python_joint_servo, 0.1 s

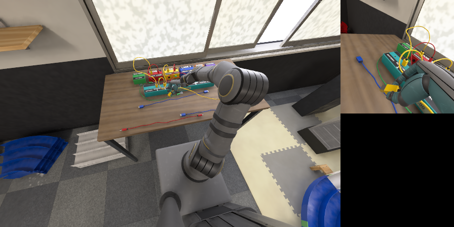R joints 42 25 32 108 44 46 -64, 482 39 87, -22 39 -89, 87 49 0, 5, tips 12 27 104, 13 51 106, 5 38 53. Torso joints 467. Base. Camera 7 144 625, 52 -11 -85, -21 -98 0
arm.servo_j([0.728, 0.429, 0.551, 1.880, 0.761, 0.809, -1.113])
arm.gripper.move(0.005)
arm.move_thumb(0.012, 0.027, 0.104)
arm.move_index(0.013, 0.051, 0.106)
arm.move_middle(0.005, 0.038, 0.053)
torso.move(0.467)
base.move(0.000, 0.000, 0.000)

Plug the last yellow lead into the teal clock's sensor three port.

arm.servo_j([0.648, 0.440, 0.536, 1.751, 0.566, 0.843, -1.188])
arm.gripper.move(0.000)
arm.move_thumb(0.013, 0.036, 0.102)
arm.move_index(0.015, 0.042, 0.103)
